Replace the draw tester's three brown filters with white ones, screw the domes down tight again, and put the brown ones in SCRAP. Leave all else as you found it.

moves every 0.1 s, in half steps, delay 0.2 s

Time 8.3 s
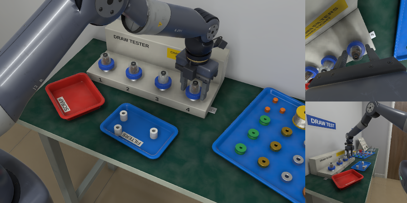C545 R529669425500600500578500438053e474564380

hold
R498498499500474500493
R501498498500426500504
R501498498500390500500
R501498498501380498500
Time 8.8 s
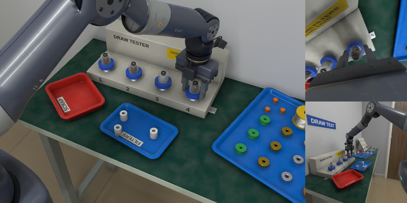C545 R529669425500600500582500443049e474564380

R500498500499378497500
R498498499499380497500
R497498501499380497500
R496498500499380497500
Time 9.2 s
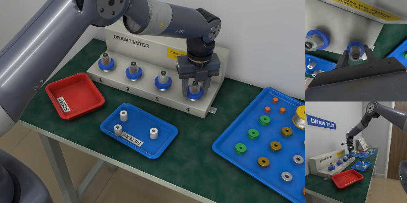C545 R530669425500600500597500524049e474564380

R496498500501378498500
R494498500501380498500
R492498499501380498500
R492498499500380500500
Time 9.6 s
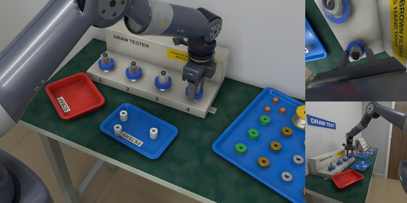C545 R531669425500600500541500591049e475565380

R491498496500378500500
R491498496498378499500
R492498494498380499500
R492498494498382499500
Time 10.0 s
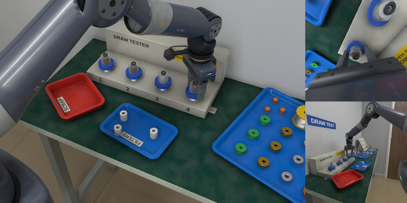C545 R531669426500600500454500589049e474565380

R492498492498380499500
R493498491499380497500
R493498491499378497500
R495498491497380497500
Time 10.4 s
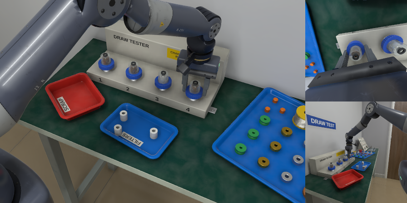C545 R530669427499600501402499520049e474565381

R496498490497382497500
R498498490500380496500
R498498490500380496500
R499498491500380496500
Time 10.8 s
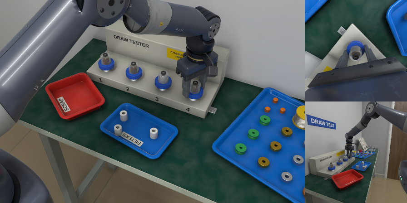C545 R529669426499600500424499435049e474565381

R501498492502380496500
R501498492502380496500
R500498494501408498500
R502498496501454498500
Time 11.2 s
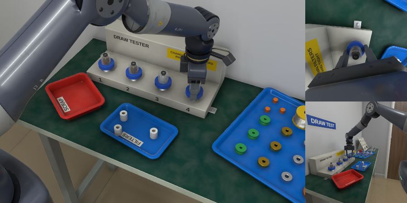C545 R529668426499600499504499400049e474564380

R502498496
hold
hold
R502498496501500498510
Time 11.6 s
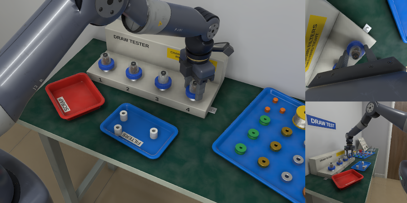C545 R529668425499600499544500410049e474564380

hold
hold
hold
R498498499500528500500
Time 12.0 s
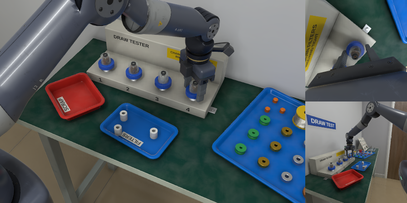C545 R529668425500600499545500411059e474564380

R499498502502574501500
R501500503502608501500
R500500500500620500500
R498498499500620500500
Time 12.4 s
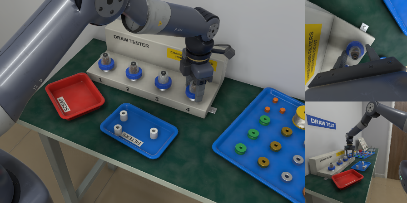C545 R529668425500600500521500402059e474564380

R498498499502618501500
R499498497502618501500
R499498497500620500500
R500498500500620500500
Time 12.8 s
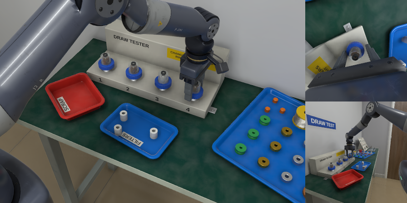C545 R529668425500600500437500423059e474564380

R500498500502620501500
R499500497502618501500
R499498497502620501500
R498498499502620501500
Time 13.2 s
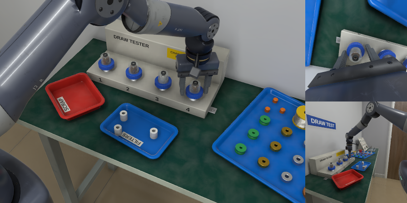C545 R530668425500600500400500502059e474564380

R498498499502620501500
R498498499501620503500
R500498500501620503500
R501500498500622500500
